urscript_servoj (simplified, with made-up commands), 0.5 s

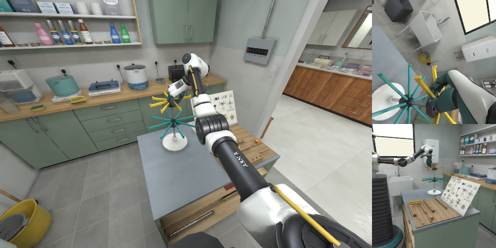R joints 77 13 51 47 -108 -90, 665 -256 365, 41 0 -91, -3 100 -1, 4, tips 15 37 124, 23 56 126, 6 56 126, -10 43 57, -22 42 51. Torso joints 455. Base. Camera 72 -42 692, 72 -34 -60, -43 -90 0
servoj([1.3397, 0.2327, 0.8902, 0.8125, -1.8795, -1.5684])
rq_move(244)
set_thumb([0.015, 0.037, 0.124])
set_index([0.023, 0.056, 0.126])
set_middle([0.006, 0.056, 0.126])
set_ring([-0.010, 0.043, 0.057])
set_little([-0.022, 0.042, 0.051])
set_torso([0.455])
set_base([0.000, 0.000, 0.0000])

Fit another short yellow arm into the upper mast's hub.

servoj([1.3387, 0.2310, 0.8814, 0.8076, -1.8774, -1.5792])
rq_move(255)
set_thumb([0.016, 0.045, 0.121])
set_index([0.023, 0.053, 0.124])
set_middle([0.006, 0.052, 0.124])
set_ring([-0.010, 0.042, 0.057])
set_little([-0.022, 0.041, 0.051])
set_base([0.000, 0.000, -0.0006])
